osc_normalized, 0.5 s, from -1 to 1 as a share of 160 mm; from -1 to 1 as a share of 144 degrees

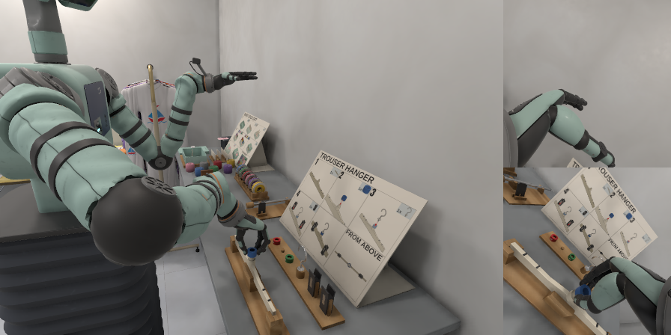R 402 -212 114, 0 -1 -100, 100 5 0, 15, tips 13 25 104, 18 52 105, 3 54 105. L 490 177 508, 64 -77 5, -76 -64 -10, 81, tips 13 10 103, 18 -89 104, 3 -89 105. Base. Camera 233 -756 539, 27 90 -34, 96 -28 2

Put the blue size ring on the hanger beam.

[-0.010, 0.011, 0.004, 0.000, 0.000, 0.000, 0.99, 0.000, 0.000, 0.000, 0.000, 0.000, 0.000, 0.000, 0.000, 0.000, -0.003, -0.001, 0.001, 0.000, 0.000, 0.000, -1.00, 0.000, 0.000, 0.000, 0.000, 0.000, 0.000, 0.000, 0.000, 0.000, 0.000, 0.000, 0.000]
